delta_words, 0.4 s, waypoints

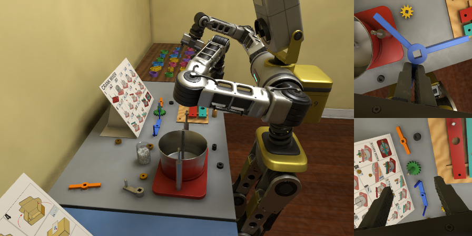R 43 406 1281, -37 93 3, 92 37 -12, 64. L 120 440 932, -16 98 13, 59 -1 80, 7. Base. Camera 705, 0 52 86, 100 0 0

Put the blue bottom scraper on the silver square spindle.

R right 0 tipaway 0 L left 41 down 10 near 137 tipnear 1 cw 1 close 6 B500500500
